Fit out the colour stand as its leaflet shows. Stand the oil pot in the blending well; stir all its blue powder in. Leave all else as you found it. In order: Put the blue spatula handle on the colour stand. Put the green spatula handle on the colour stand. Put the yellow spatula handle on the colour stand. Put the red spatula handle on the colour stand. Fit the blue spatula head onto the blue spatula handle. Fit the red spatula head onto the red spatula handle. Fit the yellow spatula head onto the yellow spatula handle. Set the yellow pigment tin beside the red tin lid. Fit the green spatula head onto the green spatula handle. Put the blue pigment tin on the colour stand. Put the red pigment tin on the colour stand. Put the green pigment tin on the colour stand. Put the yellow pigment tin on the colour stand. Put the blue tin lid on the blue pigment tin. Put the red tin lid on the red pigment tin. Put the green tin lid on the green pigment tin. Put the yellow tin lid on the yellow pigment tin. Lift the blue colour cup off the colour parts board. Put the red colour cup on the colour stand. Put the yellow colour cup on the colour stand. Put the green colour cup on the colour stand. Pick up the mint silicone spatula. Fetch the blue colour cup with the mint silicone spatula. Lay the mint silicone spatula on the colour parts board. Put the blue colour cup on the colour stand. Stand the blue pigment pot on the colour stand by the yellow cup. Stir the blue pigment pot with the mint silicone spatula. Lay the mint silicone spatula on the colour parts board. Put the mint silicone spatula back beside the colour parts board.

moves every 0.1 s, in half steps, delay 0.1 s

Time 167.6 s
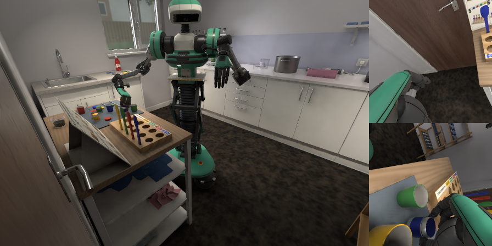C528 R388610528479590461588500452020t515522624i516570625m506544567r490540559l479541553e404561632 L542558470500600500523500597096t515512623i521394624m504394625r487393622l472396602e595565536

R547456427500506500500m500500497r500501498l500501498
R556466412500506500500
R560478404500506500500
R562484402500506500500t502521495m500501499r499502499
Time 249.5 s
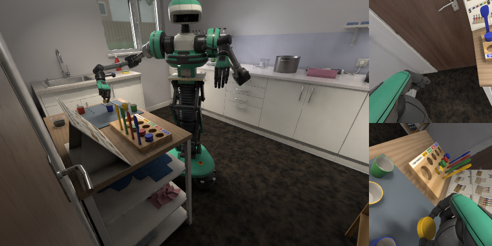C528 R363597521483597483573501432023t515521624i515572625m507545563r490543556l478542551e383543617 L542558470500600500523500597096t515512623i521394624m504394625r487393622l472396602e595565536

R579506419498480498500i502480495
R577508419500480500500
R575510419498480500500
R575510417498480498500
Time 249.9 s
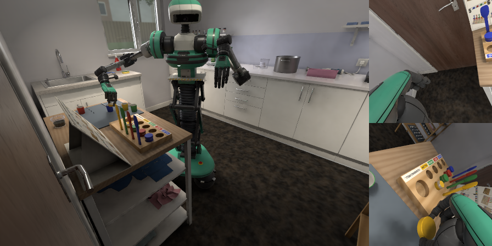C528 R380598505485597482582502443022t515521624i515572625m507545563r490543556l478542551e380542604 L542558470500600500523500597096t515512623i521394624m504394625r487393622l472396602e595565536

R579512417498480498500
R581510415498480500500
R581512415498480500500
R581512415498480500500
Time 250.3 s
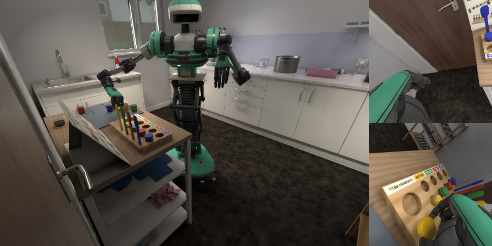C528 R396601488489597479590501456022t515521624i515572625m507545563r490543556l478542551e385553586 L542558470500600500523500597096t515512623i521394624m504394625r487393622l472396602e595565536

R577512419500480500500
R573512423500482500500
R562514436498484500500
R545514455498490500500
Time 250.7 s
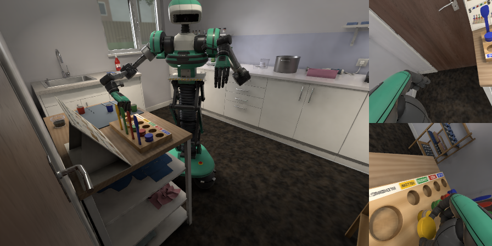C528 R412603472492597478595501468022t515521624i515572625m507545563r490543556l478542551e394558568 L542558470500600500523500597096t515512623i521394624m504394625r487393622l472396602e595565536

R526510474498494500500
R513506487t501517496i502483496
R506504494t501511498i502489498
Rt500508499i501491499
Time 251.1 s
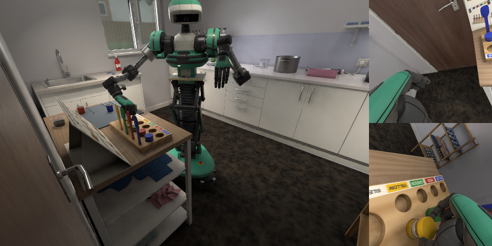C528 R417605466493597477596500472023t515521624i515572625m507545563r490543556l478542551e397558564 L542558470500600500523500597096t515512623i521394624m504394625r487393622l472396602e595565536

R502500498
hold
Ri501491498
hold
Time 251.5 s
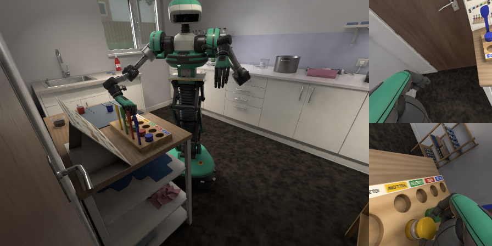C528 R417606466493597477596500472024t514520624i515572626m507545563r490543556l478542551e397558564 L542558470500600500523500597096t515512623i521394624m504394625r487393622l472396602e595565536

hold
R498502500502500498500
R498506498508500495500
R500508498508500495500
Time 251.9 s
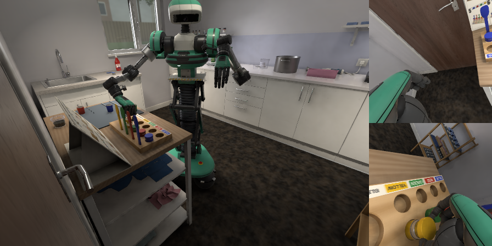C528 R417606466494597478596500472024t514520624i515572625m507545563r490543556l478542551e398558562 L542558470500600500523500597096t515512623i521394624m504394625r487393622l472396602e595565536

R500510498
R500512500
R500512502
R500512502
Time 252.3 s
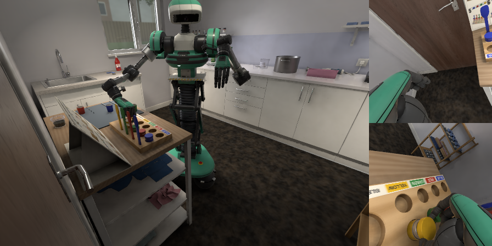C528 R417608466495598481596499472024t514520624i515572625m507545563r490543556l478542551e399558561 L542558470500600500523500597096t515512623i521394624m504394625r487393622l472396602e595565536

R500512500
R500512500
R500512500
R500512502
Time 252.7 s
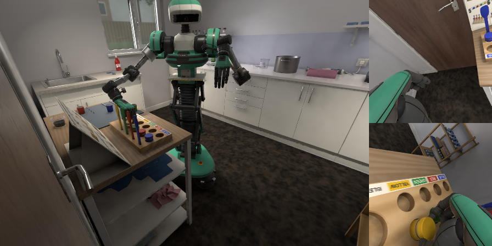C528 R417611466495598481596499472024t514520624i515572625m507545563r490543556l478542551e400559561 L542558470500600500523500597096t515512623i521394624m504394625r487393622l472396602e595565536

R500512502
R500510500t501510498
R500508500t502512498i502490498
R500508500t502514497i502488498
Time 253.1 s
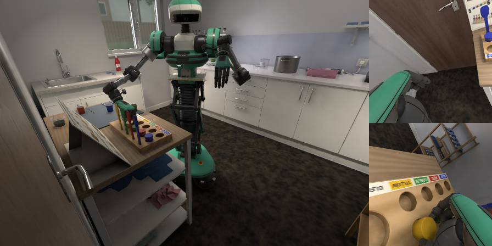C528 R417612466495598480596499472024t514520624i515572625m507545563r490543556l478542551e400559561 L542558470500600500523500597096t515512623i521394624m504394625r487393622l472396602e595565536

Rt502516497i502486497
Rt502518496i502484496
R500500500t502521495i502481495
hold
hold
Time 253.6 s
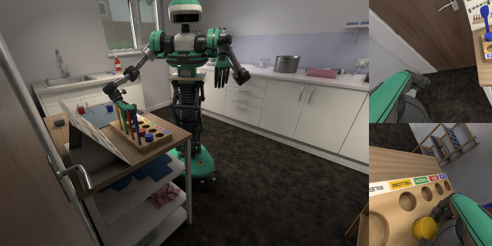C528 R417612466495598480596499472023t514520624i515572625m507545563r490543556l478542551e400559561 L542558470500600500523500597096t515512623i521394624m504394625r487393622l472396602e595565536

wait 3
R500504502t502517497i502485497
Rt501506499i501494499
Rt500499500i500501500
R500502502502500500500t500499500i500501500
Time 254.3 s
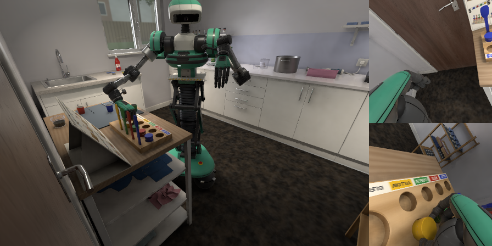C528 R417612466495598480596499472024t514520624i515572625m507545563r490543556l478542551e400559561 L542558470500600500523500597096t515512623i521394624m504394625r487393622l472396602e595565536

R496486506502502500500t500498500i500502500
R489466513502506498500t501500500i500499500
R466462538502516498500t500498500i500502500
R446472564504526496500t500492500i500509500m500499504r500499504l500498503
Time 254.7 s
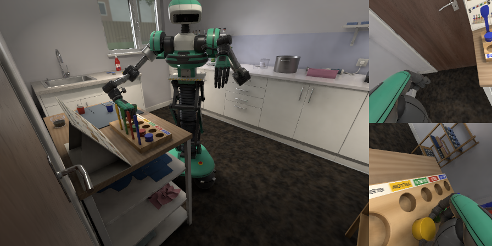C528 R416608468495598482595499469027t514518624i514575625m507545563r490543556l478542551e396559566 L542558470500600500523500597096t515512623i521394624m504394625r487393622l472396602e595565536

R431482583504532496500t500492500m500499506l500499503
R428486587506534496500r500498507l501498506
R428490589506534496500t501498500m500500506l500500504
R428490589506534494500m500500506r500500503
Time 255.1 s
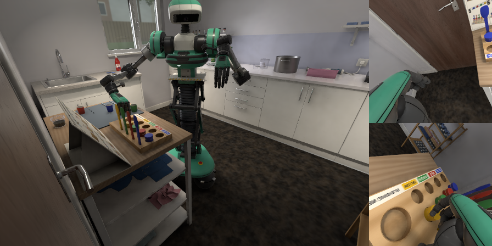C528 R402605484494599486586498449038t514511624i514583625m507544568r490541561l478540555e387555586 L542558470500600500523500597096t515512623i521394624m504394625r487393622l472396602e595565536

R428490589506536494500r500500502l500500502
R426490589506536496500r500500502
R426492589506534496500
R428492587506534494500r500500502l500500501
